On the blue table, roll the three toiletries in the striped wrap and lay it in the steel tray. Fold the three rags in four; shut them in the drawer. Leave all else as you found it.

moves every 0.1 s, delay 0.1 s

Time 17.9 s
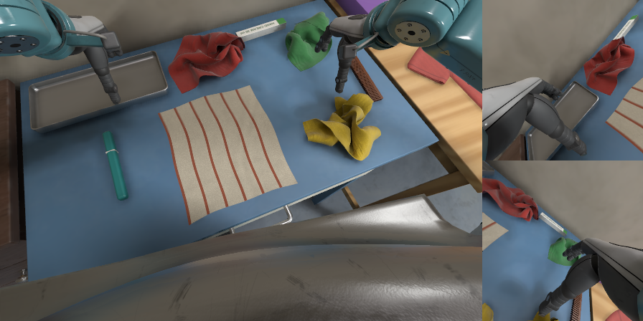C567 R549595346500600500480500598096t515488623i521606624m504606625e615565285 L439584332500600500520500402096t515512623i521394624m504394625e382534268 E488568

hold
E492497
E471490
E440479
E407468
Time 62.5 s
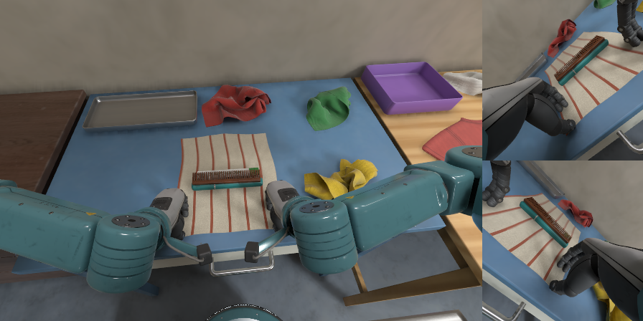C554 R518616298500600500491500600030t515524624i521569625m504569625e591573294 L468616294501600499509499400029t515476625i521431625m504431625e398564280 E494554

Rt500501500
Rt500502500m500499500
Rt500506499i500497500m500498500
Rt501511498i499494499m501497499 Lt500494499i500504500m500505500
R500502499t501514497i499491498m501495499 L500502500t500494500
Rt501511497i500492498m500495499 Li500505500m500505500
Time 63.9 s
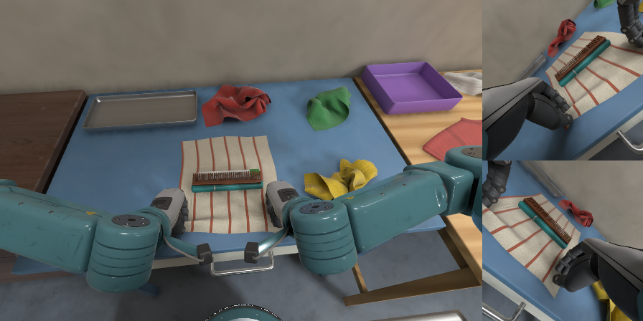C554 R518616298500600500491500600007t515537624i521559625m504559625e591573294 L468616294500600499509499400004t515463625i521443626m504445625e398564280 E494554

Rt500504500i500496500m500495500 Lt500494500i500506500m500505500
Rt500505500i500495500m500495500 Lt500493500i500506500m500505500
Rt500506500i500495500m500495500 Li500507498m500505499
Rt500506500i500495500m500495500 Lt500493497m500503498
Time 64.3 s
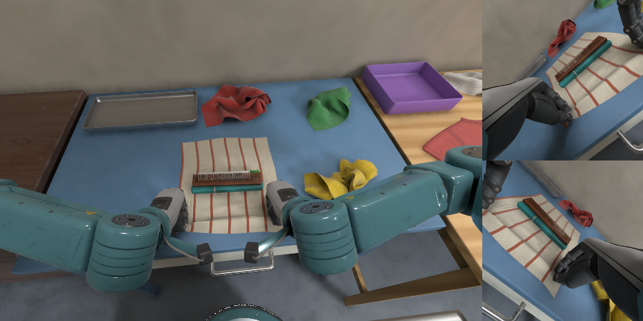C554 R518616298500600500491500600000t515540625i521554625m504554625e591573294 L468616294500600499509499400000t515460626i521447626m504450626e398564281 E494554

Rt500506500i500494499m500494500 Lt501485495i499511496m501506497
Rt500505498i500496499m500498499 Lt501479492i498515494m501508496
Rt501513496i499490497m500495498 Lt501477492i498515494
Rt502520493i499487495m500494497
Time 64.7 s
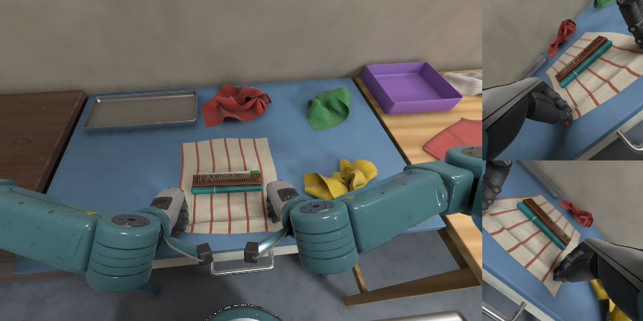C554 R518616298500600500491500600000t515541626i521551626m504549626e591573294 L468616294500600499509499400000t516460626i522448626m504452626e398564281 E494554

Rt502521493i499486494m500493497
hold
Rt503519493m501495498
hold
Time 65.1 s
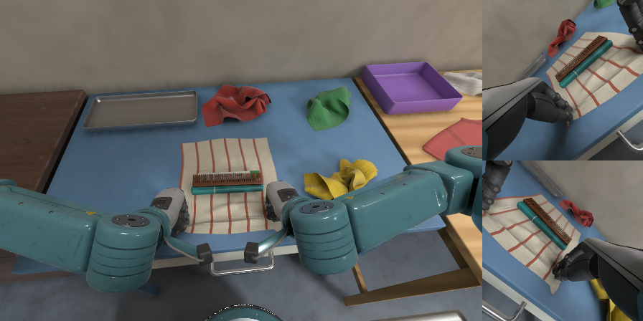C554 R518616298500600500491500600000t514546625i524548625m504547625e591573294 L468616294500600499509499400000t517460626i524449626m504453625e398564281 E494554

hold
hold
hold
hold
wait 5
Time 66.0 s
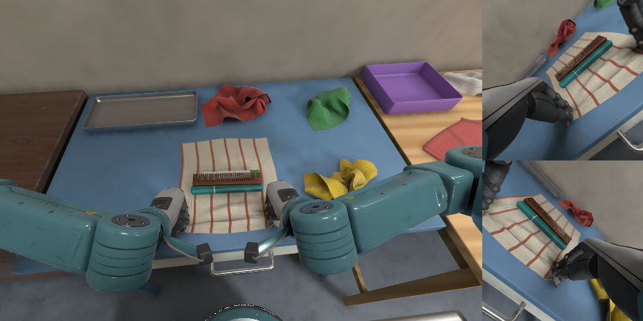C554 R518616298500600500491500600000t515549624i525547624m505546625e591573294 L468616294500600499509499400000t517460626i524449626m504453625e398564281 E494554

hold
hold
hold
hold
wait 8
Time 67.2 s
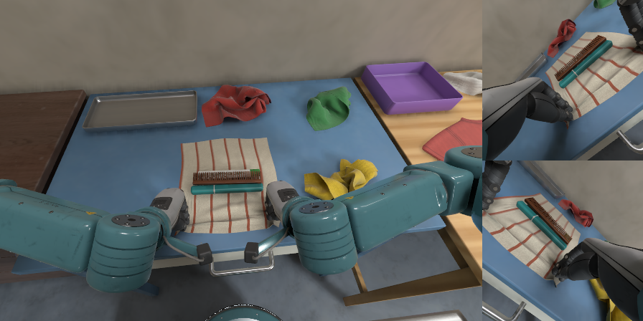C554 R518616298500600500491500600000t515549624i525547624m505546625e591573294 L468616294500600499509499400000t517460626i524449626m504453625e398564281 E494554

hold
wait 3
R500500500499500500500 L500499501
R500497501498500500500 L500497501499500500500
R500494502496500499500 L499494502497500500500
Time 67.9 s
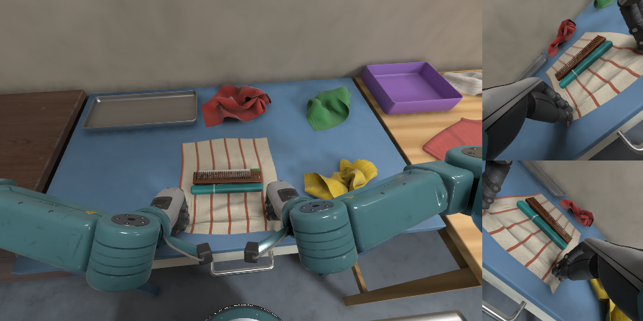C554 R518616298500600499491501600000t515549624i525547625m505546625e591573294 L468616294500600499509499400000t517460626i524449626m504453625e398564280 E494554

R500491503495500499500i495490496 L499491504495500500500
R499488506493500499500 L499489506493500499500
R499487508491500499500 L500488508491500499500
R499489508492500499500t500494500i497502500m500504500 L499490508492499499500
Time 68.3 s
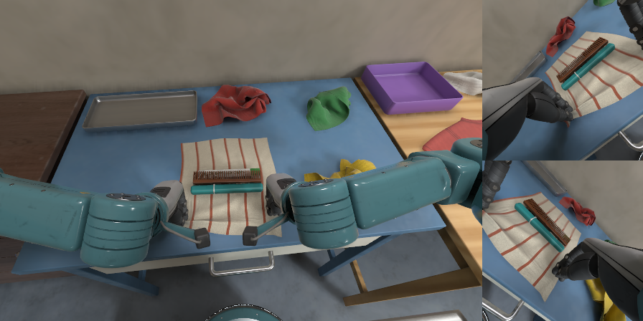C554 R518612299501599490491510599000t515549624i524548625m505546625e591571295 L468612296501600490509490401000t517460626i524449626m504453625e397561281 E494554

R500492506494500500500 L500492505494500499500
L500496503497500500500
Rt501504499i498494498m500501500 L500498501
Rt500499500i499496499m499502501
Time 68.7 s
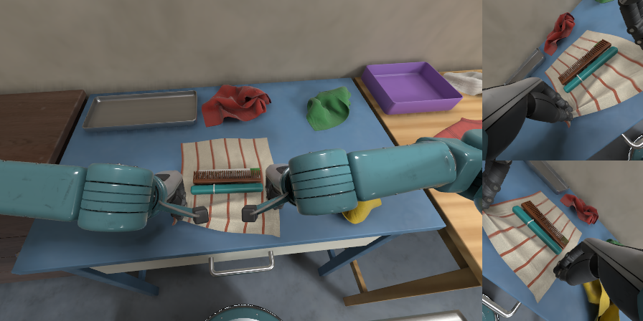C554 R518609301502598483491517598000t515548623i522552626m504547624e591568297 L468609297502599483509483402000t517460626i524449626m504453625e396557282 E494554

R500500500t500498500i499498499
Rt500496500i500499500m499503502
hold
Rt500497500
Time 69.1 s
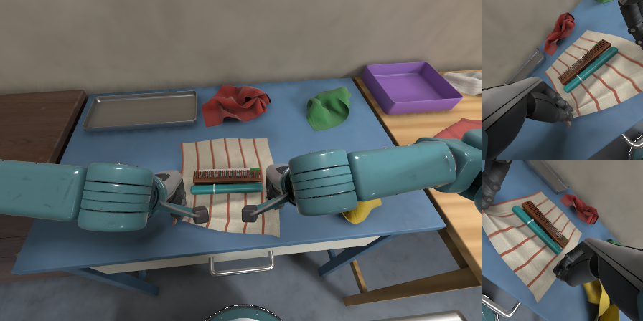C554 R518609301502598483491517598000t514548622i523552626m504547624e591568297 L468609297501599483509483402000t517460626i524449626m504453625e396557282 E494554

hold
Rt499496500m499504502
Rt499497500
Ri501500500
Rt499497500m499504502
